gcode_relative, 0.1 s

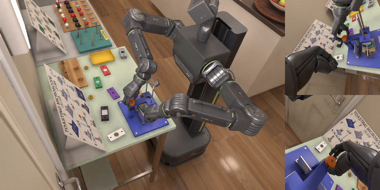R 493 113 141, 0 -1 -100, 97 26 -1, 31, tips 4 17 103, 21 61 105, 4 60 105, -8 35 47, -18 35 43. L 473 280 201, 0 0 -100, -67 74 0, 0, tips 12 -35 104, 20 -42 105, 5 -42 105, -8 -35 51, -18 -34 46. Base. Camera 804 758 1046, -32 -56 -76, -90 43 6

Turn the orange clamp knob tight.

T1 G91 G1 X0.4 Y0.4 Z-0.2 A0.0 B0.2 C0.5 S41.9
T1 M100 (thumb) 1.9 1.0 0.3
T1 M100 (middle) 0.3 1.4 -0.1
T1 M100 (ring) 0.0 1.0 3.2
T1 M100 (little) -0.1 -1.0 3.2
